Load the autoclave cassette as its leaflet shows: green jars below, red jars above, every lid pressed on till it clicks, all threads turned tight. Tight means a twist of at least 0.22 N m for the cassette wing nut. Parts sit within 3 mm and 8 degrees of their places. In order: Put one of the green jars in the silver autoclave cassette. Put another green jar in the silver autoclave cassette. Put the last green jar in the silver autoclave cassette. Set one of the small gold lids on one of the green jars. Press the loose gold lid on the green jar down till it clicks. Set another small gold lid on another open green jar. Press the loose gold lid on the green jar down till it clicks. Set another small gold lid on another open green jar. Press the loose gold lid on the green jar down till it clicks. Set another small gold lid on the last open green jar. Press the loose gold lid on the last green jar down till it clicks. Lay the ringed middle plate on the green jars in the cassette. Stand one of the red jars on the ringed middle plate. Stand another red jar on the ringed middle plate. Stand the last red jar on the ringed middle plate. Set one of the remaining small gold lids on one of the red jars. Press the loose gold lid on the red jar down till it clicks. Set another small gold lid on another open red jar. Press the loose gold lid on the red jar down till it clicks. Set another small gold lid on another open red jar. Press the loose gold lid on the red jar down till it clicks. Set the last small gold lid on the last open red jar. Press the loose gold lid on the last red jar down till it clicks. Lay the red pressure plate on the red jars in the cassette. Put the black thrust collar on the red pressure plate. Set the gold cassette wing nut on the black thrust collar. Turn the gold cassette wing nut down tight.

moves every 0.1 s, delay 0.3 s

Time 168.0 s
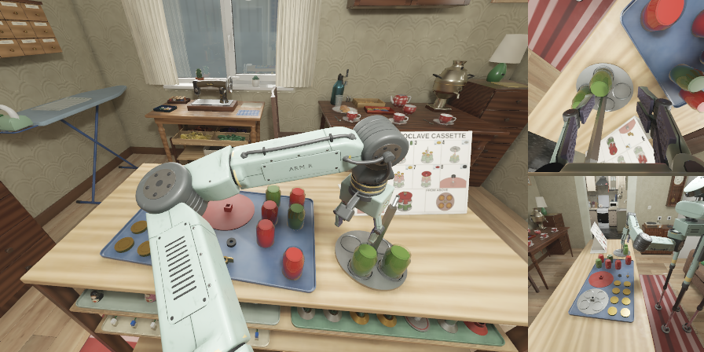C535 R554597342517598512441501581068e457564322

R471510536501528500500
R470513537501528500500e491509495
R470515538501527501500e493499495
R471516538501523501500e497502498
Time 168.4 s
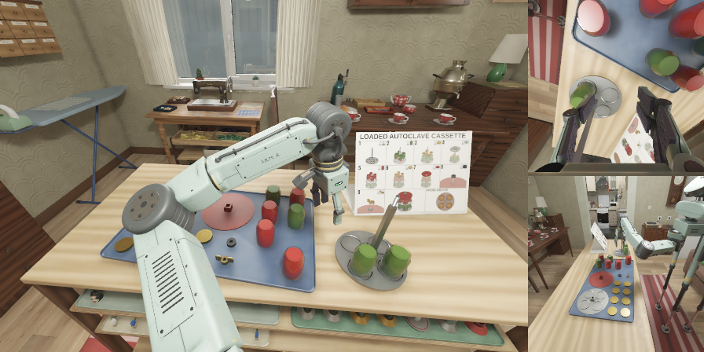C535 R540599357521598504479501598068e451574321

R474517535500518500500e502507502
R479516528500511500500
R486511519
R493505509
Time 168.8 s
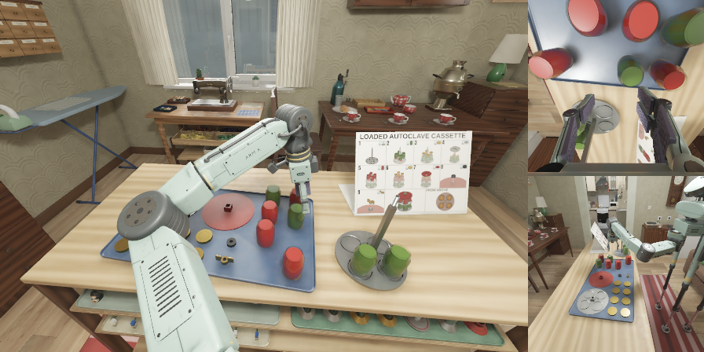C535 R528605373521598496513501599068e450576320

R498502504
hold
hold
hold
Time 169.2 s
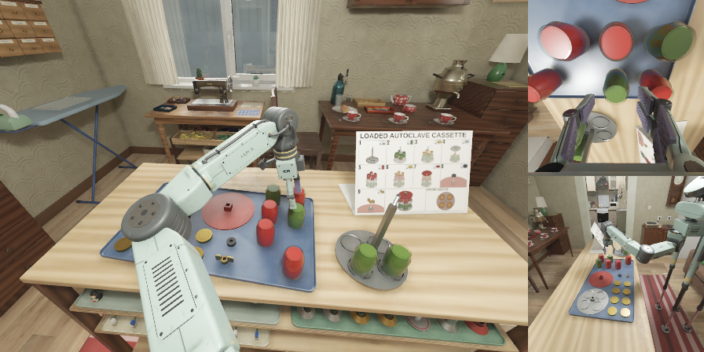C535 R523608378521598496517501599068e450577320

hold
hold
R501499499
hold
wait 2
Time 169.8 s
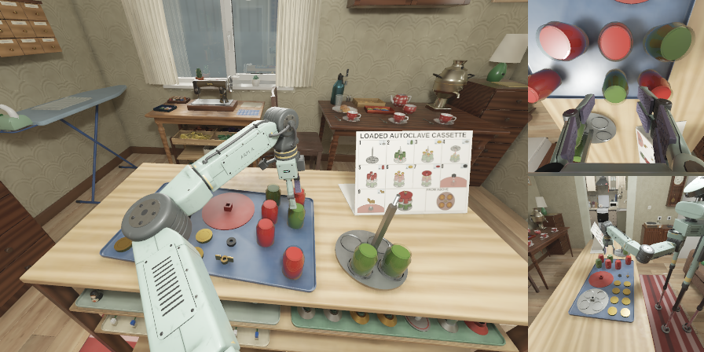C535 R524608378521598496517500599068e450577320

R502512499
R504524499
R505529499
R505527499e498512499
R504523499
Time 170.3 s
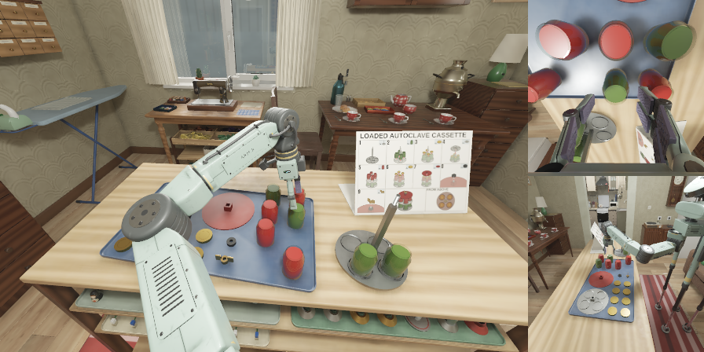C535 R524611378521598496517500599068e450580320

R504519499
R503512500
R502507500
R501504500
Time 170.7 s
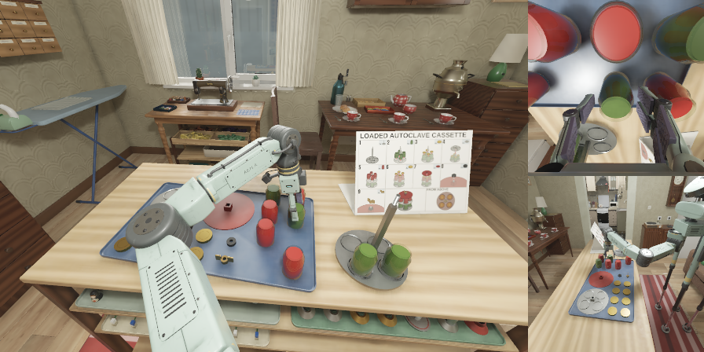C535 R526622377521598496517500599068e450585320

hold
R500500500
R500499500500500500460
R500500500500500500460
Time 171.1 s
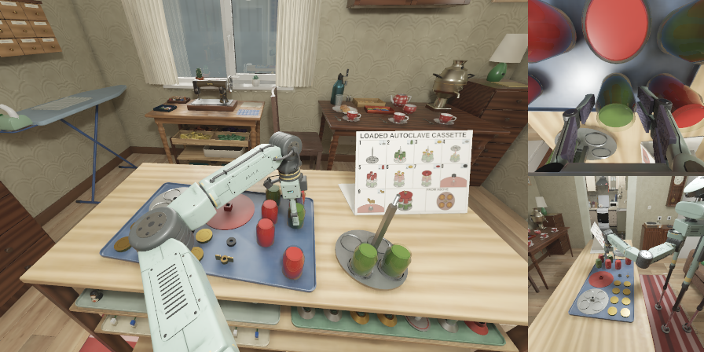C535 R527625377521598496517500599068e450586320

R500500500500500500460
R500500500500500500460
R500500500500500500490
R500500500500500500490
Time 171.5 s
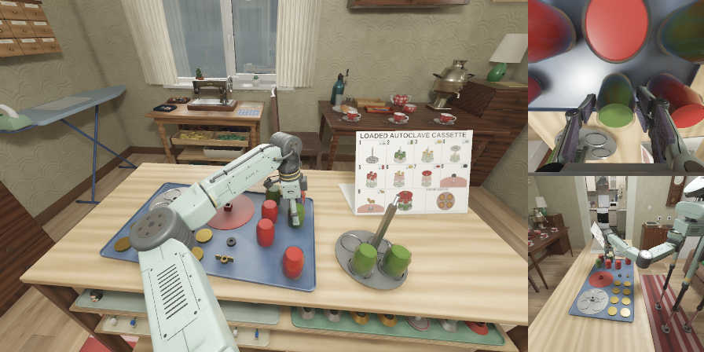C535 R527625377521598496517500599057e450586320

R500500500500500500490
hold
hold
hold
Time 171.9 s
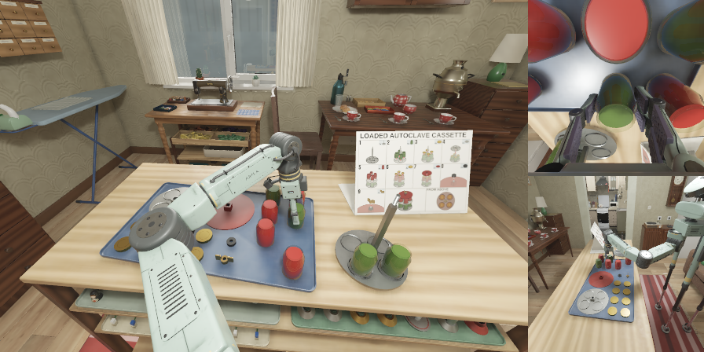C535 R527625377521598496517500599057e450586320

hold
R500485500
R500469500e502482502
R501455499e505475503
R505452497501501500500e506473503
R515461492500505500500
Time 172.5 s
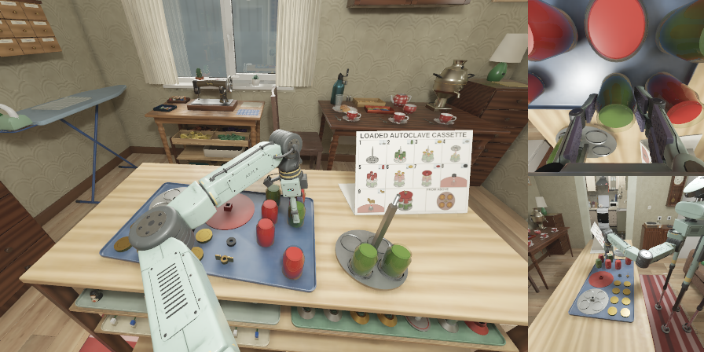C535 R527620377521598496516500599057e450584320

R526475486500509500500
R537492480500514500500
R546501477500519500500e526499514
R549511474500521500500e529503515
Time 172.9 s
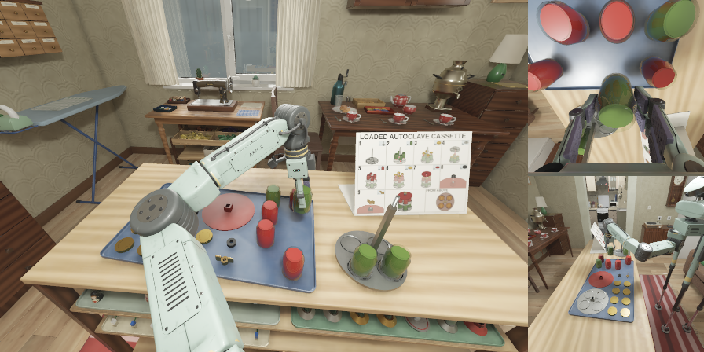C535 R533604374520598495523500597057e455575323

R548519474500521500500e529508514
R544524476500519500500e527513512
R542525478500516499500e528512511
R532520483500510499500
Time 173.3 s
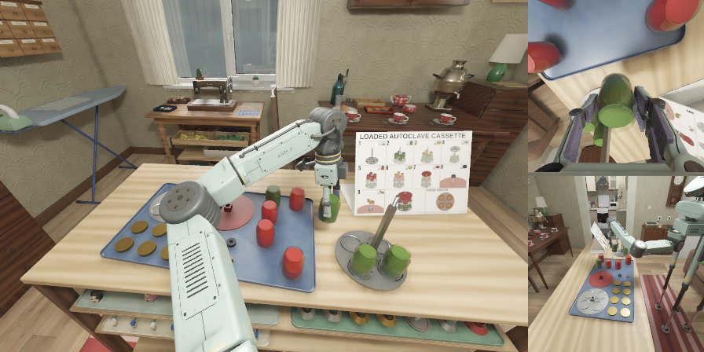C535 R553608363517598490551500586057e467577329

R521513489
R510505495
hold
hold
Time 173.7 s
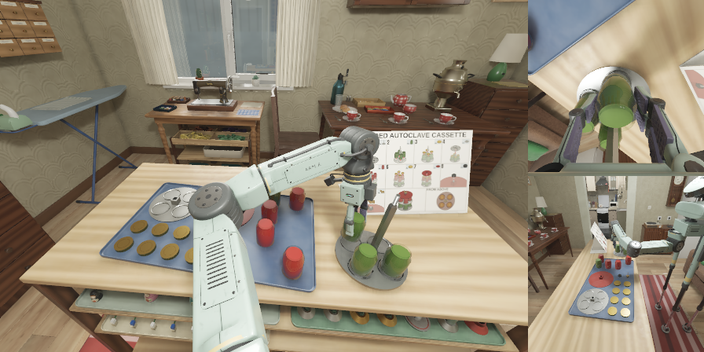C535 R568616356516598487564500577057e476580333

hold
hold
R500505500
R500511500
R500512500
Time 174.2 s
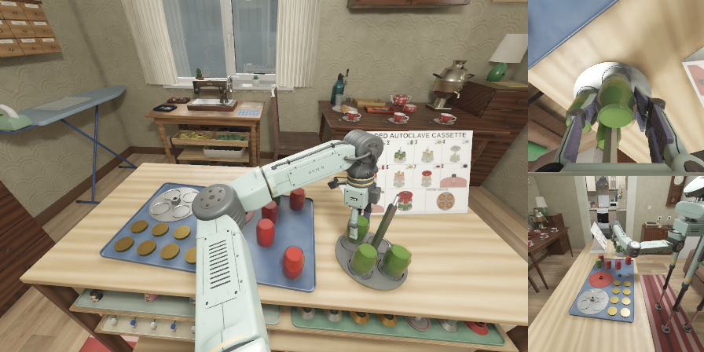C535 R569617356516598487564500577057e477581333

R500510500
R500507499
R500505499
hold
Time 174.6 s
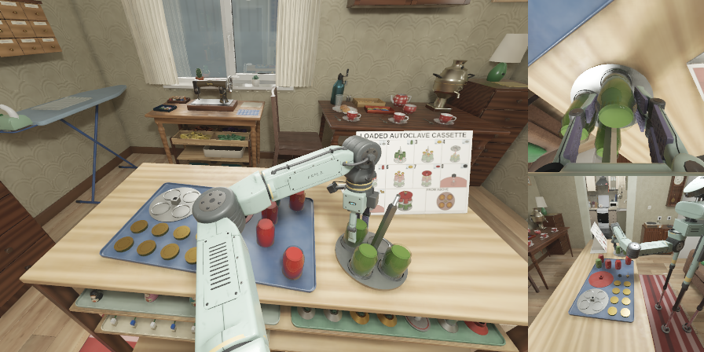C535 R569622356516598487564500577057e476584333

hold
R500500500500500500511
hold
hold
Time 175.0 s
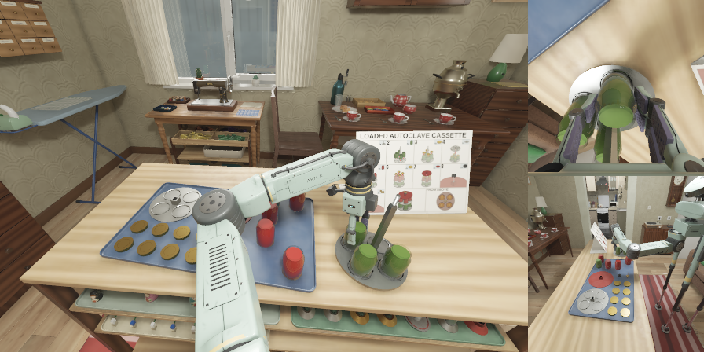C535 R569623355516598487564500577057e476585333

hold
hold
hold
R497488502e499490500
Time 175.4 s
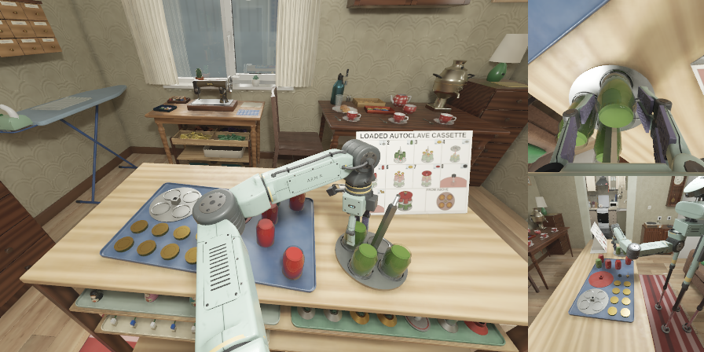C535 R569623355516598487564500577068e476585333

R495474504e499483499
R493461506e501479500
R490457508e501475499
R483463514500500501500e494467495
R475473521e489472493
